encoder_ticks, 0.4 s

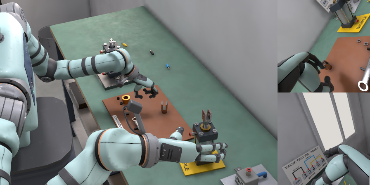R joints -26 77 43 129 70 -52 124, 411 -419 491, 72 57 -39, 63 -77 4, 81, tips 13 -10 103, 18 89 104, 3 90 105. L joints 11 21 -16 104 42 -84 35, 456 202 99, 0 1 -100, -97 22 0, 13, tips 15 -21 91, 14 -58 92, 6 -36 63. Torso joints 426. Base. Camera 161 -938 1066, 18 76 -62, 97 -25 -3
1754,2927,2533,3520,2841,1458,3459,81,13,-10,103,18,89,104,3,90,105,2178,2286,1871,3228,2521,1090,2445,13,15,-21,91,14,-58,92,6,-36,63,426,0,0,2048

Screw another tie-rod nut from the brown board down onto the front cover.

1754,2927,2533,3520,2842,1458,3458,81,13,-10,103,18,89,104,3,90,105,2248,2277,1779,3118,2587,1194,2271,13,15,-21,91,15,-57,92,6,-36,63,426,0,0,2048
